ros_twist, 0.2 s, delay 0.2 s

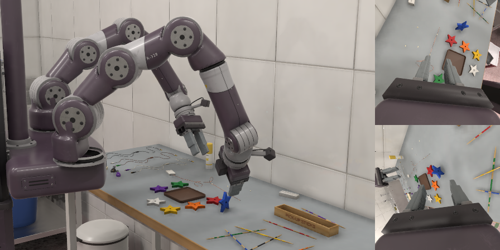R 459 -222 120, 24 67 -71, 1 -73 -68, 60. L 521 95 123, 12 -61 -78, -92 -37 14, 36. Base. Camera -220 -1451 569, 40 89 -21, 91 -41 0

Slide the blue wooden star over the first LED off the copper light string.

right_twist: {linear: {x: 0.031, y: 0.019, z: -0.036}, angular: {x: 0.21, y: 0.51, z: -0.51}}
right_gripper: {position: 0.057}
left_twist: {linear: {x: 0.031, y: -0.036, z: -0.050}, angular: {x: -0.13, y: -0.16, z: -0.16}}
left_gripper: {position: 0.032}
cmd_vel: {linear: {x: 0.000, y: 0.000}, angular: {z: 0.00}}
